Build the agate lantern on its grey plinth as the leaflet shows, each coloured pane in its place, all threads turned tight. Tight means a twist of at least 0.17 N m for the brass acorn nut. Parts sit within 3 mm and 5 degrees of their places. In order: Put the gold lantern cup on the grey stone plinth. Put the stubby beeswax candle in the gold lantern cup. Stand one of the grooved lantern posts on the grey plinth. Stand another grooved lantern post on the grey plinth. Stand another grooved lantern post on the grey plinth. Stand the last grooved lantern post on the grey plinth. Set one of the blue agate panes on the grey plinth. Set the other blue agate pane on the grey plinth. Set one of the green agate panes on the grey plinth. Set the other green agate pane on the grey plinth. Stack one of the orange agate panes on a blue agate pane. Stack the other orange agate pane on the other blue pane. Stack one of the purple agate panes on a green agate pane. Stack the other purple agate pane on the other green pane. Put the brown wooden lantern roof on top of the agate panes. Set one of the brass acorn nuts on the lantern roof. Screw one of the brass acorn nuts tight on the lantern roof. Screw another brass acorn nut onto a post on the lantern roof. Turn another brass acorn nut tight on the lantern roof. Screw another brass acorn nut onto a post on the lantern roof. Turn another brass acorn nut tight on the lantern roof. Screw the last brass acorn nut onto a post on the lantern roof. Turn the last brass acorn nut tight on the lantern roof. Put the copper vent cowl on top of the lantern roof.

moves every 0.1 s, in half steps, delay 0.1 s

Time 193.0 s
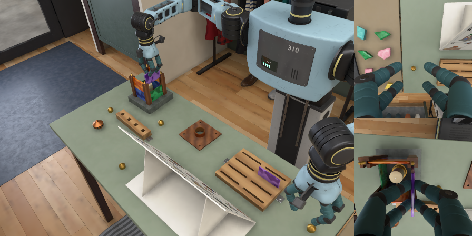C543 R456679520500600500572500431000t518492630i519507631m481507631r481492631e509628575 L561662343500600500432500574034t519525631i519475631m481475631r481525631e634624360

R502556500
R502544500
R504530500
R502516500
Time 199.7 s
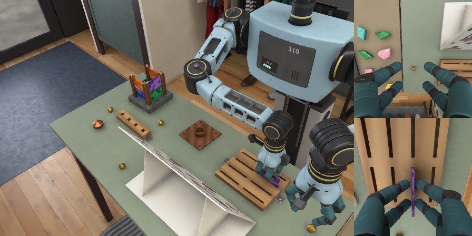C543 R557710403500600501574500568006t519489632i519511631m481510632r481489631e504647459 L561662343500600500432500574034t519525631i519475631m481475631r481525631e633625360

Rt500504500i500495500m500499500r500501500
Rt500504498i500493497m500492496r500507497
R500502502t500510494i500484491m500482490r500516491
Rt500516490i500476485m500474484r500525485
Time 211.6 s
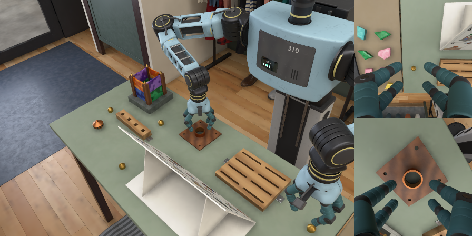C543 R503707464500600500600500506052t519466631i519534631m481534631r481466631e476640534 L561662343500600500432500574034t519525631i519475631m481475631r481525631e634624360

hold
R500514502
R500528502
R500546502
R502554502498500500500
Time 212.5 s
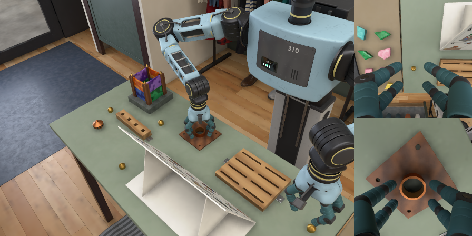C543 R503718464500600500600500506052t519466631i519534631m481534631r481466631e476644534 L561662343500600500432500574034t519525631i519475631m481475631r481525631e634624360

Rt500512500i500488500m500488500r500512500
R500504502t500512500i500488500m500488500r500512500
Rt500512500i500488500m500487500r500513500
Rt500499500i500500499m500487500r500513500
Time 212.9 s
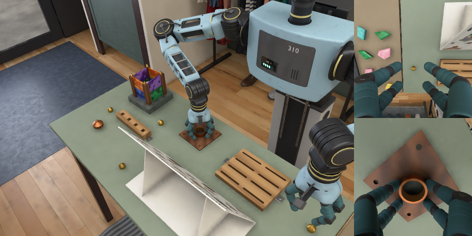C543 R503719464500600500600500506037t519474632i519527632m481524632r481476631e476645533 L561662343500600500432500574034t519525631i519475631m481475631r481525631e634624360

Rt500502499i500496499m500496499r500505499
Rt500508497i500487496m500493497r500507497
Rt500515495i500478493m500487493r500512493
Rt500517494i500473490m500482491r500517491
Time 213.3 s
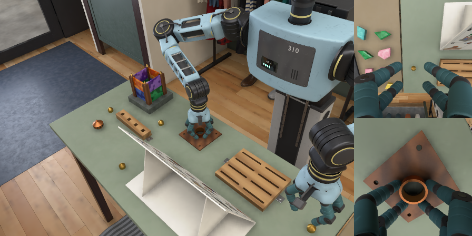C543 R503719464500600500600500506035t519475631i519527631m481515630r481485630e477645534 L561662343500600500432500574034t519525631i519475631m481475631r481525631e634624360

Rt500516495i500475491m500486493r500513493
Rt500515496i500477493m500494498r500504499
Rt499512497i500481495m500499500r500498502
Ri500480494
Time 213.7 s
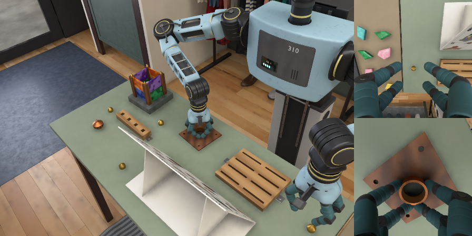C543 R502719464500600500600500506033t519476631i519525631m481508627r481492627e476645533 L561662343500600500432500574034t519525631i519475631m481475631r481525631e634624360

Rt499513497
hold
R502496502
R502484502r500501499
R500466504
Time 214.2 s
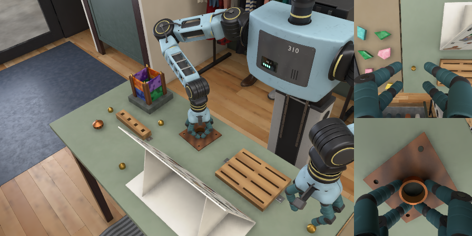C543 R503719464500600500600500506033t519476631i519525631m481509628r481491628e477644534 L561662343500600500432500574034t519525631i519475631m481475631r481525631e634624360

R491434511
R476406524
R456386546500498500500t500514495i500479493r500501500
R438380567t500516495i500477492m500495498r500503499
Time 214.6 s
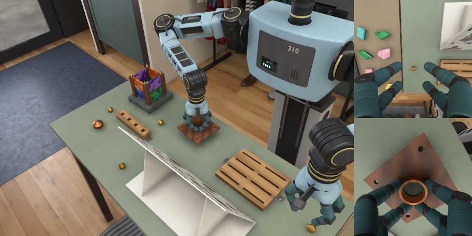C543 R500708466500600499600500506033t519476631i519525631m481509628r481492627e477641537 L561662343500600500432500574034t519525631i519475631m481475631r481525631e634624360

R426384586502496500500t500517494i500475491m500493497r500505498
R421392599502496500500t499517494i500473490m500492497r500506498
R422402613502494500500m500493497
R423410624i500474490
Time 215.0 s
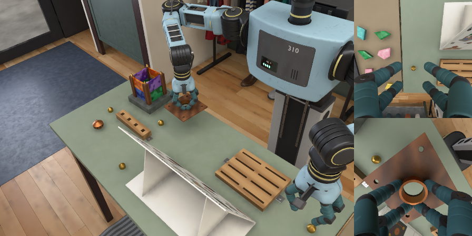C543 R488690479500600499600500508032t519477631i519525631m481508627r481493627e485633554 L561662343500600500432500574034t519525631i519475631m481475631r481525631e634624360

R430420634502494500500e602488597
R435428643
R444440650502494500500
R454450655
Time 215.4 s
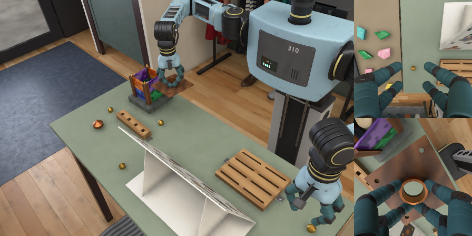C543 R475676503500600499599500511032t519477631i519525631m481508627r481493627e506630574 L561662343500600500432500574034t519525631i519475631m481475631r481525631e634624360

R466470652502496500500e608506550
R478490639502496500500e597508539
R487510605m500495497r500503498e572506524
R494522568e547502514
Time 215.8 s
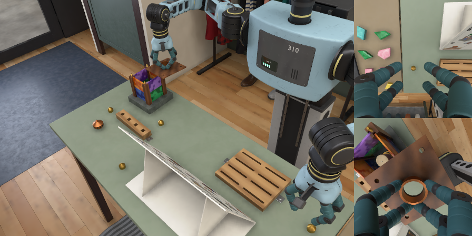C543 R470673525500600499599500514032t519477631i519525631m481508627r481493627e522631581 L561662343500600500432500574034t519525631i519475631m481475631r481525631e633624360

R499520536e524502506
hold
hold
hold
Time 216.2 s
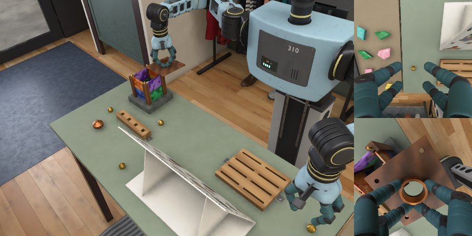C543 R470676529500600500599500514032t519477631i519525631m481508627r481493626e525631581 L561662343500600500432500574034t519525631i519475631m481475631r481525631e633624360

hold
R502498500m500495499r500503500
hold
hold
hold
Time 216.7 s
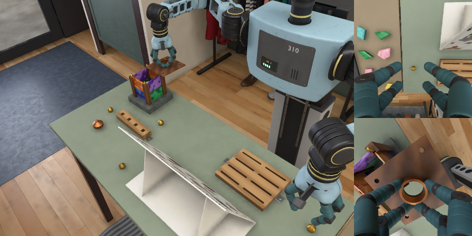C543 R470676529500600500599500514032t519477631i519525631m481508628r481493627e526631581 L561662343500600500432500574034t519525631i519475631m481475631r481525631e633624360

R502498500
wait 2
R490498497500498500500
R474498496502496500500
R450500494504494500500
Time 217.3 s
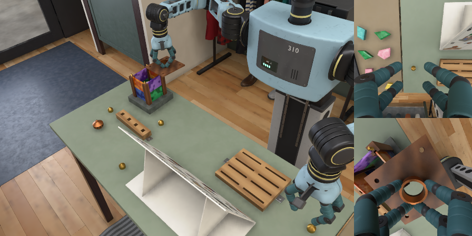C543 R469676529500600500599500514032t519477631i519525631m481508628r481493628e525631581 L561662343500600500432500574034t519525631i519475631m481475631r481525631e633624360

R429502490506492501500
R415508488506490501500
R411512488506490501500
R425512489506492503500
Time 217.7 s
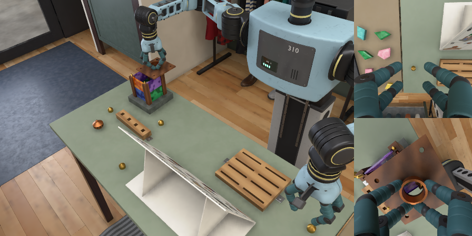C543 R458677528501600503598499519032t519477631i519525631m481508628r481493628e515630578 L561662343500600500432500574034t519525631i519475631m481475631r481525631e633624360

R444512493
R468506495
R486502499502498502500
hold
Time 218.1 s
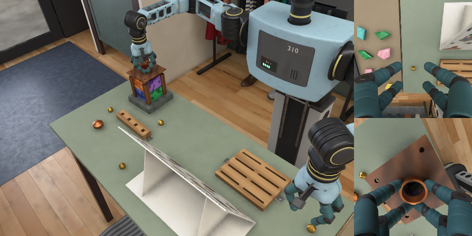C543 R449679526500600505598499521032t519477631i519525631m481508628r481493628e507629574 L561662343500600500432500574034t519525631i519475631m481475631r481525631e633624360

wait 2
R502500498t499517494i501473489m501496498r501502499
R502504498
R504508500
R504510500
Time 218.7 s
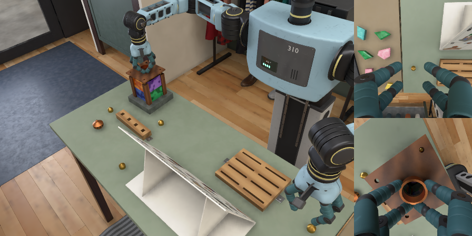C543 R448679526500600506598499522032t519477631i519525631m481508628r481493628e506629574 L561662343500600500432500574034t519525631i519475631m481475631r481525631e633624360

R504512500
R502512500
R502512500
R502512500
